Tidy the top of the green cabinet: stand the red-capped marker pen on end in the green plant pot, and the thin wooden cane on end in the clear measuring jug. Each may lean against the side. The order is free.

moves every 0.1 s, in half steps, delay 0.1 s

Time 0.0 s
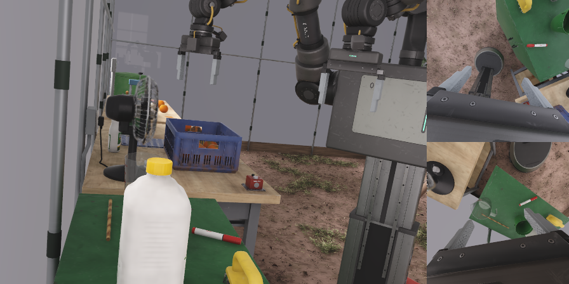C511 R491517559500600500584500446110e550434533 L583517491500600500416500554110e649430482

hold
R500506500 L500506500
R500518500e500518500 L500518500e500518500
R500536500e500536500 L500536500e500536500
R500548500e500546498 L500548500e500546498
R500552500e498548496 L500552500e498546496
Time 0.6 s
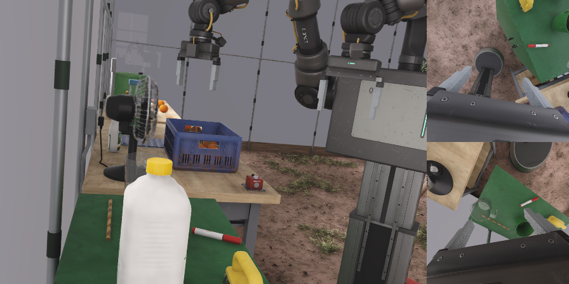C511 R491522559500600500584500446110e549438533 L583523491500600500416500554110e649434482

R500546500e498544498 L500546500e498544498
R502536500e502540502 L502538500e502540502
R502520500e506530506 L502522500e506530506
hold
hold
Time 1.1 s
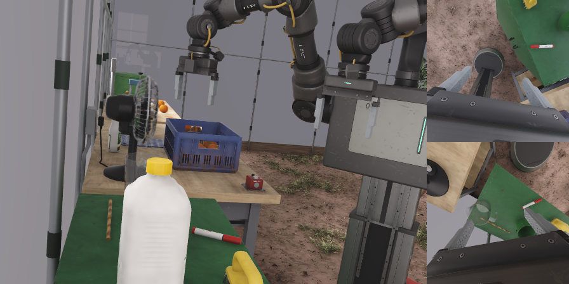C511 R491532559500600500584500446110e550449533 L582533491500600500416500554110e649445482

L500498500
hold
hold
R487514483502496500489
R473530467502490498479
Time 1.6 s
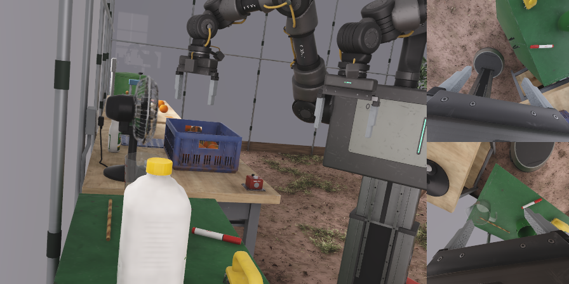C511 R491532559500600500584500447110e550449533 L582532491500600500416500554110e649445483

R458546450504484496500
R447560438506480496469
R441566431508478498500
R441568431508476498487
R443570431508474498500
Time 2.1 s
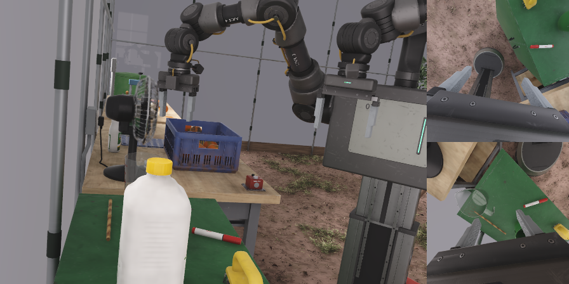C511 R478546544502600506592500461071e540459527 L582532491500600500416500554110e649445483

R445572432508474498490
R445574434508474498500
R443576435508472498489
R445580438508470498500
R447582442508472500500
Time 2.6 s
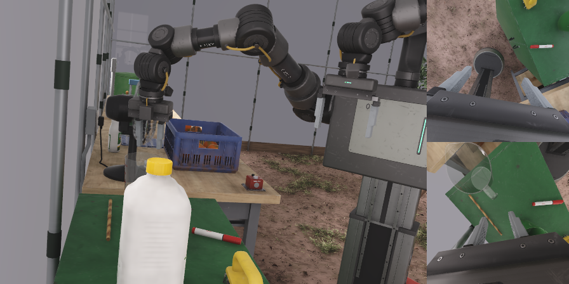C511 R463565527503599515599500485046e526477522 L583532491500600500416500554110e649445483

R450584446510472500500
R454586448510472502500
R456592450508472502500
R458598454508474502500
R466592464506478502500
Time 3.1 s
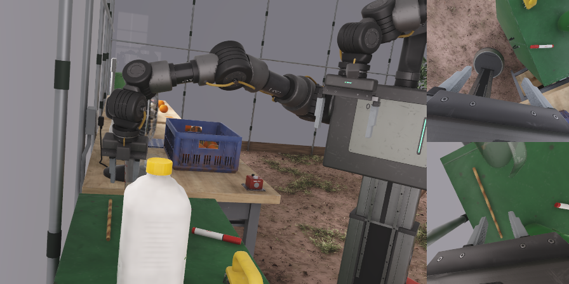C511 R451588513498597524599500510046e513502523 L583532491500600500416500554110e649445483

R473584475506482502500
R483564483504488502500
R490546490
R496522494
hold
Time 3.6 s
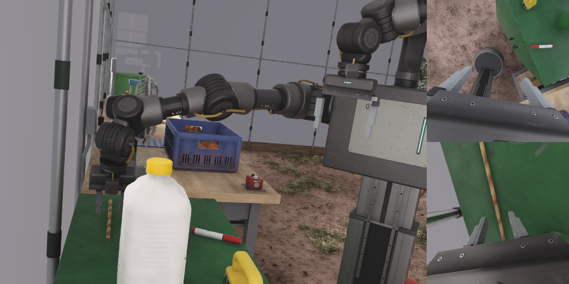C511 R446606508494596527598500521046e506524528 L582532491500600500416500554110e649445483

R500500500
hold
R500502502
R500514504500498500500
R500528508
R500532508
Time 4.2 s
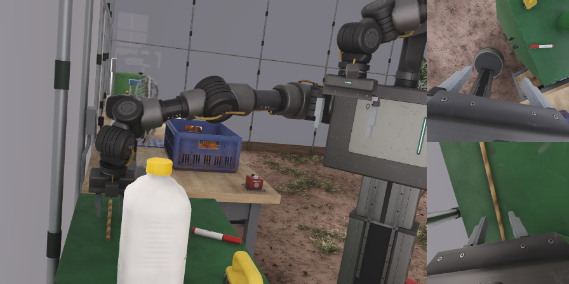C511 R446608508494596527598500522046e506525528 L583532491500600500416500554110e649445483

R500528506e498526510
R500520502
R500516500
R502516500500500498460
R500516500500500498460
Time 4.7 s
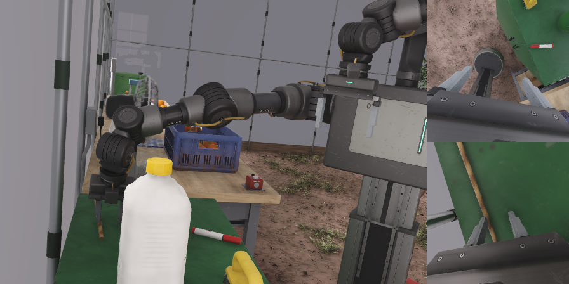C511 R445612509493596527598501522041e505530529 L583532491500600500416500554110e649445483

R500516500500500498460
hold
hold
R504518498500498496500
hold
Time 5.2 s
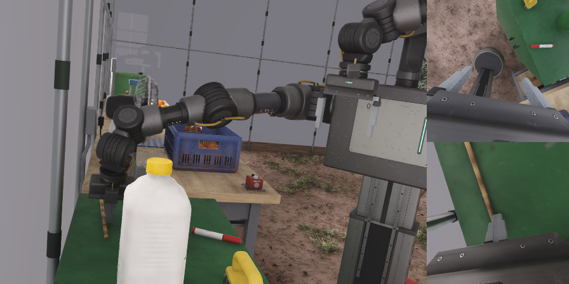C511 R445612510493596527598501521000e505530529 L583532491500600500416500554110e649445482

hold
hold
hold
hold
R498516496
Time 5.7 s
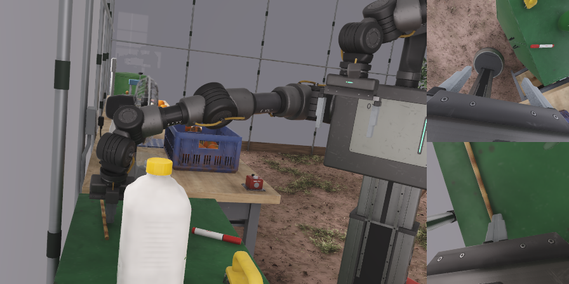C511 R446613510493596527598501522000e505530529 L583532491500600500416500554110e649445483

hold
hold
R496512496500498498519
R494498494e504488494
R492480492498496500537e508472490
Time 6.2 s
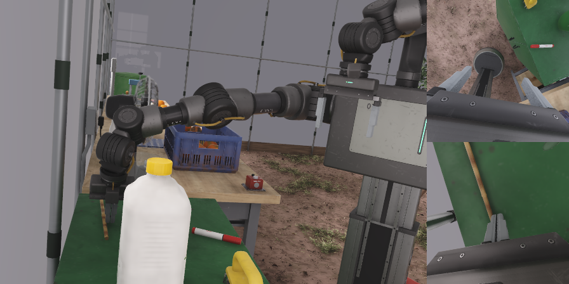C511 R445612509494596527597500522016e506529529 L583532491500600500416500554110e649445483

R492452494498492500500e504456490
R492436494500490500515e502458498
R496464496500490500500 L506498502
R496506498500492500500
R494530500500494498500
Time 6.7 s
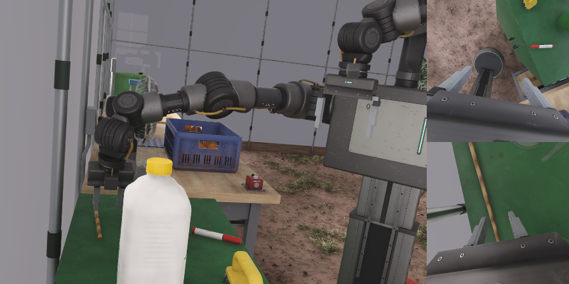C511 R444604508492596526596500529046e506522528 L583532491500600500416500554110e649445483

R494532498
R498520498
hold
hold
hold
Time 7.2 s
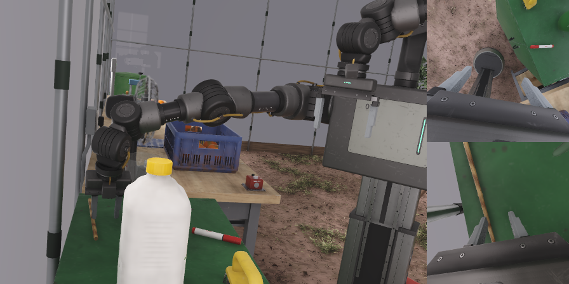C511 R443609508493596526595499531046e505528530 L582532490500600500416500554110e649445483

R500500500
hold
R498502500
hold
hold
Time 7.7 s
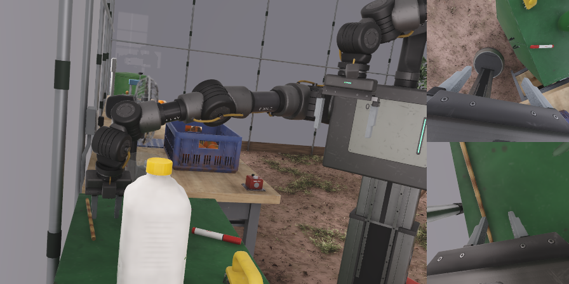C511 R443609508492596526595499531046e505528530 L582532490500600500416500554110e649445483

hold
hold
hold
hold
R480500497500498506484
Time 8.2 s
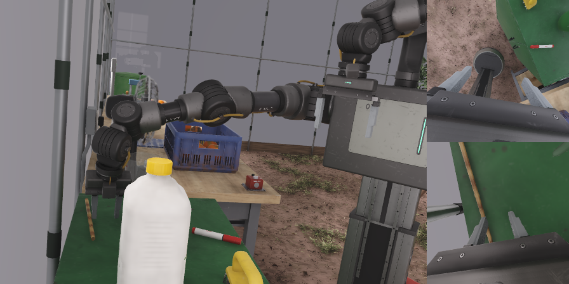C511 R443609508492596526595499531046e505528530 L582532490500600500416500554110e649445483

R462500496497496512500
R456502496495496518500
R462508496493496518500
R478516495495496512500
R492524498
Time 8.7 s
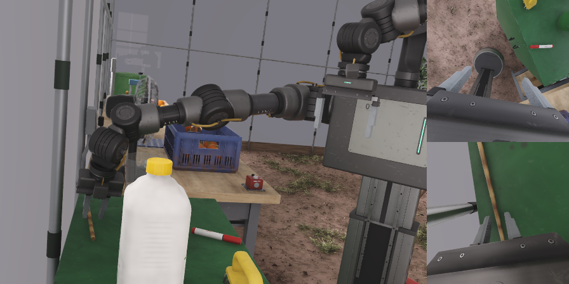C511 R434610507481596522593511534030e504531531 L582532491500600500416500554110e649445483

R498524498
R498518502
R500512502
R500504500
hold
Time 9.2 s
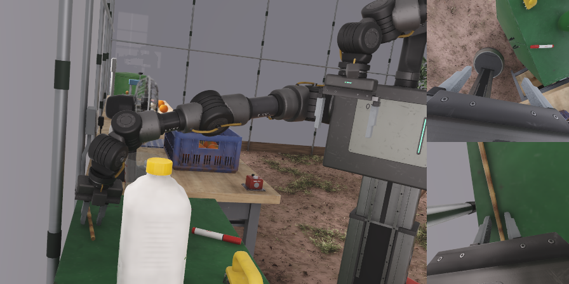C511 R434614507479595522593512534029e504535532 L583532491500600500416500554110e649445483

R500504500500500500471
hold
hold
hold
hold
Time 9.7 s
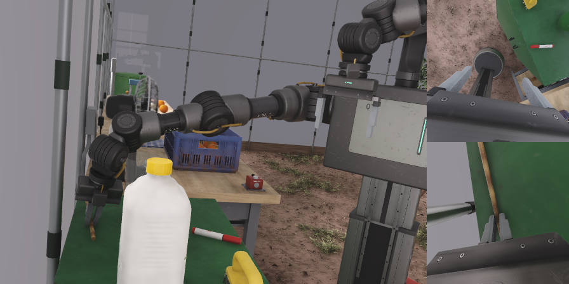C511 R434614507479595522593512534009e504536532 L583532491500600500416500554110e649445483

hold
hold
hold
R500478502500502500500
R502450502498502498500
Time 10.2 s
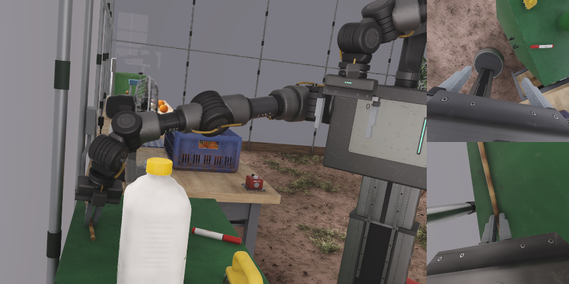C511 R434614507479595522593512534008e504536532 L583532490500600500416500554110e649445483

R504418502492504496500
R508400506486508493500
R512388511482510493500
R511388515480510491500
R513388519478512491500
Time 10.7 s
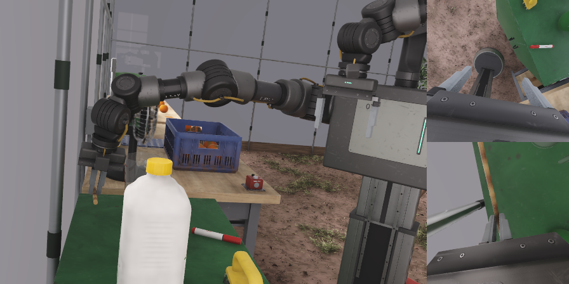C511 R435587509485598511596512526008e505509531 L583532490500600500416500554110e649445483

R513392523476514491500e502408536
R515394525472516491500
R517394529470516491500
R519400533468516491500
R520408537466518493500
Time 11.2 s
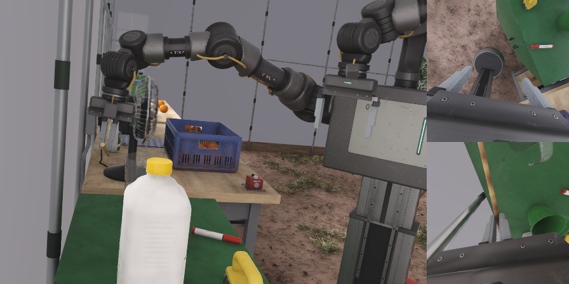C511 R439562515492599490599509512008e507489540 L582532490500600500416500554110e649445483

R520418539466520495500
R518428539466520497500
R516436539466518497500 L500500500
R516444541466518499500
R516452543466518501500
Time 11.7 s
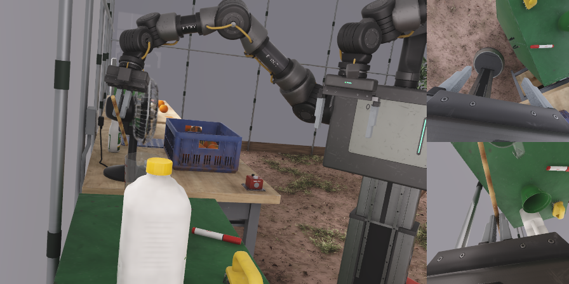C511 R443542525491591460599506492008e512468555 L583532490500600500416500554110e649445483

R518456543466518501500
R518462545466520503500e520462551
R516468545468520503500
R516476547468520505500
R516484547468518507500
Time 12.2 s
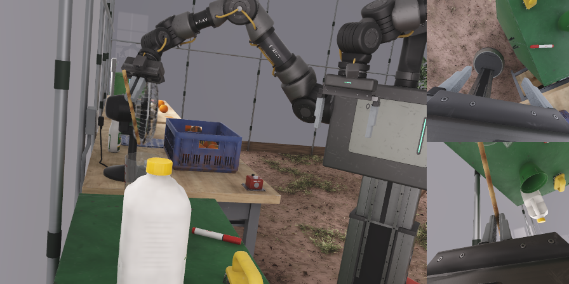C511 R448532536480575437596503473008e518457569 L583532491500600500416500554110e649445483

R514492545470518507500
R512496541474516507500
R511502532480512505500
R509504520488508503500
R504504510494504502500
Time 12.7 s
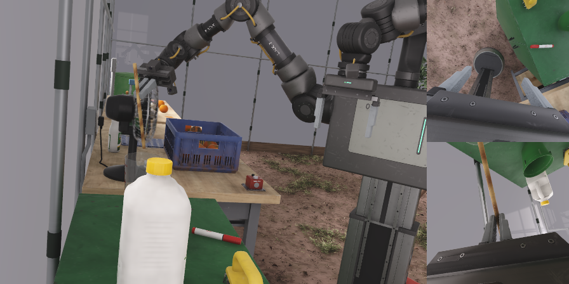C511 R451531547466556425591500459008e520454583 L582532491500600500416500554110e649445483

hold
hold
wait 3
R502498500
R504496500
hold
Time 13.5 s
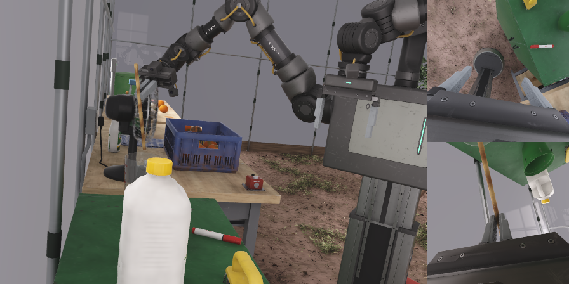C511 R452531548465555424591500458008e520454585 L582532491500600500416500554110e649445483

hold
hold
R500500500
R500512500
R500530500
R498554500
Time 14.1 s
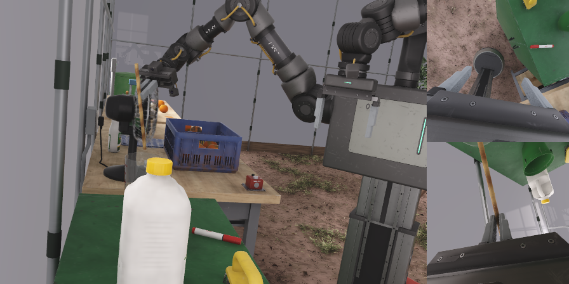C511 R452532548465555424591500458008e520454585 L582532491500600500416500554110e649445483

R498578500
R498594500498500500500
R498600500
R498596500
R500586500
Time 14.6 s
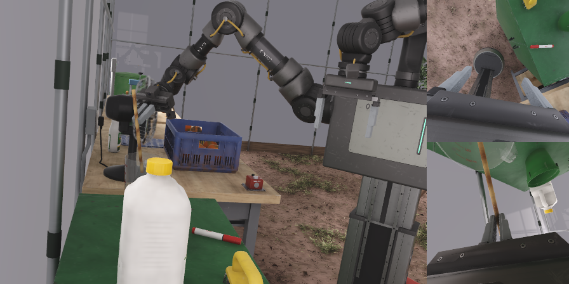C511 R451552548465554424591500458008e509466586 L582532491500600500416500554110e649445483

R502572500
R502554500
R502538500
R502528500
R502518500
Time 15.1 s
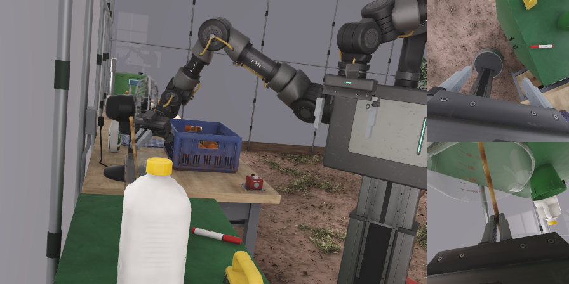C511 R451570548465554424591500458008e501479588 L582532491500600500416500554110e649445483

hold
hold
hold
R500500500500502500516
R500500500
hold
